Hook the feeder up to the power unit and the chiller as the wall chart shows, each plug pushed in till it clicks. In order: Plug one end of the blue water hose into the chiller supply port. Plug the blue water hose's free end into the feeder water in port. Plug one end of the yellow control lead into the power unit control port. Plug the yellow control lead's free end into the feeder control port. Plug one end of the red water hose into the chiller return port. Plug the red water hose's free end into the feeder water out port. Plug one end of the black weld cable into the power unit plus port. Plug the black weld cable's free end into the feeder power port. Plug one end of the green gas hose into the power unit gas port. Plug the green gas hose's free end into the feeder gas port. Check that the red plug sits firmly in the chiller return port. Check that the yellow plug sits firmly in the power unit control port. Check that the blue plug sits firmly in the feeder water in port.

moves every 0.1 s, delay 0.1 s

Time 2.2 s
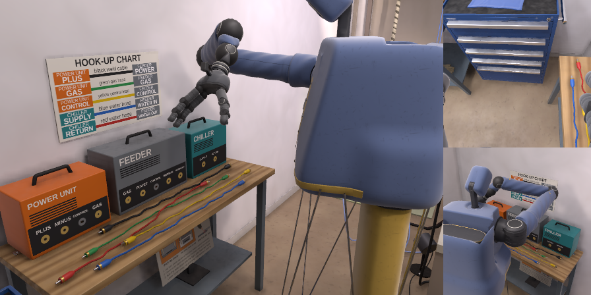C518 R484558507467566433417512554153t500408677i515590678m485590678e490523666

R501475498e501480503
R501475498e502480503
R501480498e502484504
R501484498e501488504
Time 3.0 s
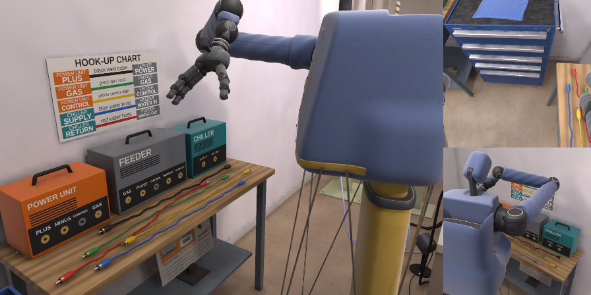C518 R484540508466566433417512554153t500408677i515590678m485590678e490505666

R501478498e502483504
R501481498e501485503
R501486498e501490504
R501493498
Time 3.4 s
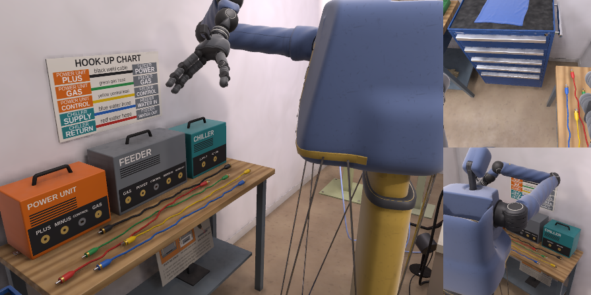C518 R484532507466566433417512554153t500408677i515590678m485590678e490496666

hold
R501499499
hold
hold
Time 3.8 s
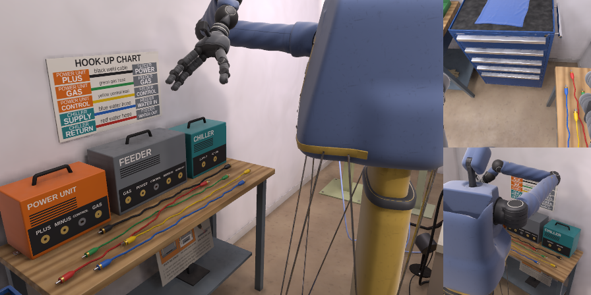C518 R484530507467566433417512554153t500408677i515590678m485590678e490495666

hold
B500502500
B501508499
B503517498
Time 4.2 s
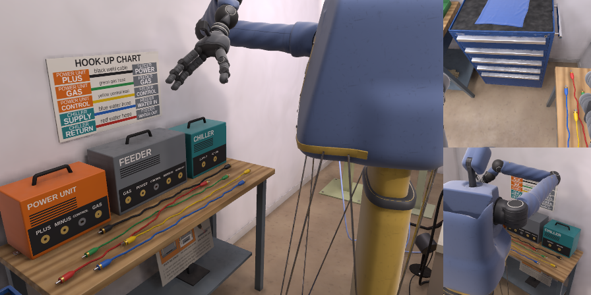C518 R484530507466566433417512554153t500408677i515590678m485590678e489495666

B504527496
B505535495
B507544495
B508551494
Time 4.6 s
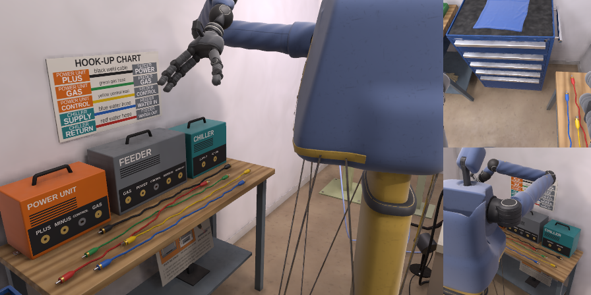C518 R478530497466566433417512555153t500408677i515590678m485590678e486495657

B509557493
B510563492
B511566492
B511569491
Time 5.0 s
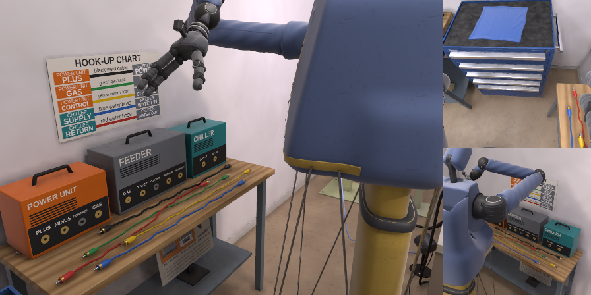C518 R466530478464566434418512556153t500408677i515590678m485590678e478495639

B511572491
B511573491
B511570492
B511568492
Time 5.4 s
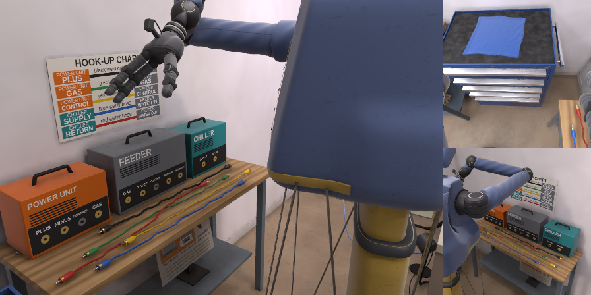C518 R451530454463566435420512559153t500408677i515590678m485590678e468495616

B511565492
B510561492
B509554493
B507547495
